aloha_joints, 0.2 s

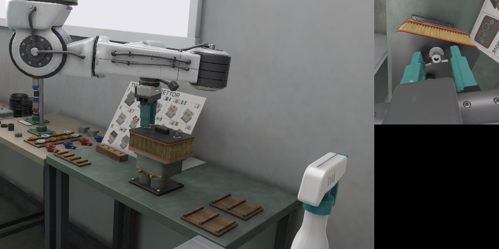R joints 43 87 -91 129 87 -91 -28, 752 100 1000, 0 0 -100, 91 41 0, 40. Torso joints 437. Base. Camera -104 -782 1306, 75 62 -24, 65 -75 8
[0.743, 1.520, -1.583, 2.252, 1.520, -1.590, -0.483, 0.42, 0.437, 0.000, 0.000, 0.000]

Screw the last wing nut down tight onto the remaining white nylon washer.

[0.743, 1.518, -1.582, 2.251, 1.521, -1.592, -0.974, 0.42, 0.436, 0.000, 0.000, 0.000]
